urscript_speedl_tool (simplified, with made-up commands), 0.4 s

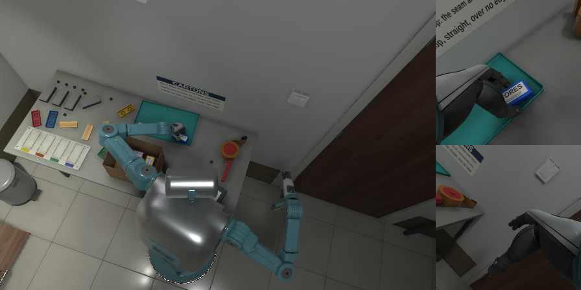R 464 1566 479, 3 94 34, 10 -34 93, 96, tips 15 -12 123, 21 106 124, 4 106 126. L -82 1732 810, 15 97 -21, -40 -14 -91, 47, tips 15 -15 125, 21 -77 126, 4 -77 126. Base. Camera 1758, 7 91 40, 100 -8 0

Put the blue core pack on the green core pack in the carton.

right: speedl(in_tool([0.000, 0.000, 0.000, 0.00, 0.00, 0.00]), a=5)
right: rq_move(0)
right: set_thumb([0.000, 0.000, 0.000])
right: set_index([0.000, 0.000, 0.000])
right: set_middle([0.000, 0.000, 0.000])
left: speedl(in_tool([0.000, 0.000, 0.000, 0.00, 0.00, 0.00]), a=5)
left: rq_move(148)
left: set_thumb([0.000, 0.011, 0.000])
left: set_index([0.000, 0.018, 0.000])
left: set_middle([0.000, 0.016, 0.000])
set_base([0.000, 0.000, 0.000])
